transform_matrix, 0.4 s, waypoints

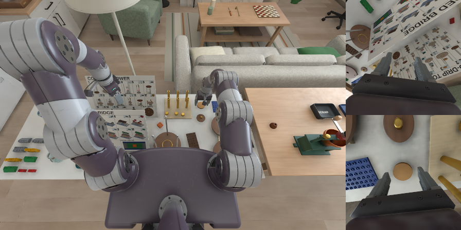R 554 -209 747, -1 0 -100, -1 100 0, 74. L 405 281 1035, -1 0 -100, 68 73 0, 61. Base. Head 0 62. Camera 8 0 1602, 47 0 -88, 0 -100 0
right matrix: -1.000 -0.008 -0.007 0.554 -0.008 1.000 0.002 -0.209 0.007 0.002 -1.000 0.747; gripper: 0.074
left matrix: -0.734 0.679 -0.008 0.405 0.679 0.734 0.001 0.281 0.007 -0.005 -1.000 1.035; gripper: 0.061
base: 0.000 0.000 0.000
head: -0.001 1.083

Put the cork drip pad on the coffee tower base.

right matrix: -1.000 0.000 -0.008 0.557 0.000 1.000 0.001 -0.212 0.008 0.001 -1.000 0.723
